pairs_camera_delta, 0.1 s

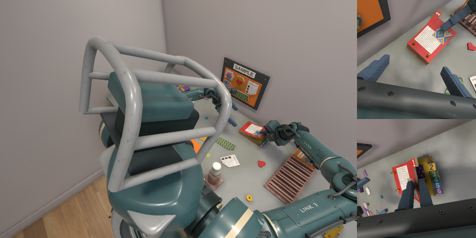R 430 74 876, -13 12 98, 59 81 -2, 13. L 303 -15 936, 71 60 38, -25 72 -65, 110. Base. Camera 774, -4 -68 -73

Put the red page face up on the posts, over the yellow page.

R: position x=+0 y=+0 z=-2 rotation rx=+0.0 ry=-0.1 rz=+0.0 grip=+21 | L: position x=+0 y=+0 z=+0 | base forward=+0 left=+0 turn_left=+0.0
